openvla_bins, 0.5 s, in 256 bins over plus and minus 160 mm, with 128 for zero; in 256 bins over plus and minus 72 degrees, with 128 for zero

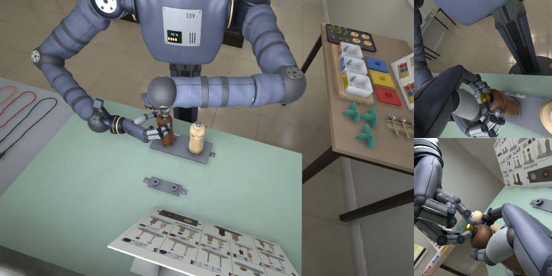R -152 -61 701, 86 -39 35, 51 74 -44, 47, tips 15 14 124, 23 75 125, 7 75 125, -10 43 56, -22 41 51. L -147 -83 673, -9 55 83, 41 78 -47, 12, tips 15 -33 124, 24 -59 125, 6 -60 125, -10 -43 56, -22 -42 51. Base. Camera 711, 9 -55 -83

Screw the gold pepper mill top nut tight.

128 128 128 128 128 128 84 128 128 128 128 128 128 128 128 128 128 128 128 128 128 128 128 128 128 119 187 216 0 128 126 127 128 128 128 128 128 128 128 128 128 128 128 128 128 128 128
